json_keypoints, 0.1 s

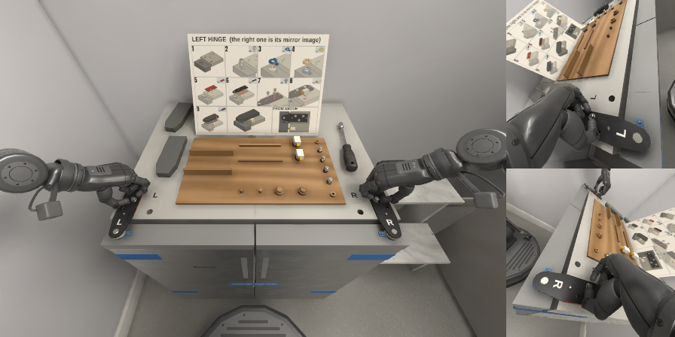R 414 -316 8, 1 4 -100, 25 97 4, 7, tips 18 31 106, 18 63 108, 6 44 74, -10 40 66, -22 39 59. L 414 311 7, 2 -3 -100, -64 76 -4, 7, tips 17 -32 107, 18 -63 108, 6 -43 74, -10 -40 66, -21 -40 59. Base. Head 0 43. Camera 128 0 465, 65 0 -76, 0 -100 0
{"right": {"points": [413.0, -321.0, 127.9, 410.7, -329.1, 7.5, 417.3, -303.1, 8.6], "thumb": [17.6, 31.3, 106.5], "index": [17.9, 62.6, 108.3], "middle": [6.4, 43.7, 73.8], "ring": [-10.3, 40.1, 65.8], "little": [-21.6, 39.2, 58.7]}, "left": {"points": [410.9, 314.6, 127.0, 405.2, 321.2, 6.5, 422.4, 300.9, 7.6], "thumb": [17.5, -31.5, 106.7], "index": [17.8, -62.9, 107.6], "middle": [6.3, -43.4, 74.3], "ring": [-9.9, -40.1, 65.9], "little": [-21.2, -39.6, 58.7]}, "base": [0.0, 0.0, 0.000], "head": [0.001, 0.751]}

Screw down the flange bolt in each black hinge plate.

{"right": {"points": [413.5, -319.8, 127.9, 413.7, -328.1, 7.5, 411.9, -301.5, 8.6], "thumb": [17.5, 31.3, 106.0], "index": [17.8, 62.6, 108.3], "middle": [6.4, 43.7, 73.2], "ring": [-10.4, 40.1, 65.1], "little": [-21.4, 39.3, 59.3]}, "left": {"points": [409.4, 314.9, 127.1, 401.9, 318.9, 6.7, 424.7, 304.7, 7.8], "thumb": [17.4, -31.6, 106.8], "index": [17.3, -62.6, 108.3], "middle": [6.2, -43.8, 74.1], "ring": [-9.9, -40.2, 65.3], "little": [-21.3, -38.6, 59.6]}, "base": [0.0, 0.1, 0.000]}
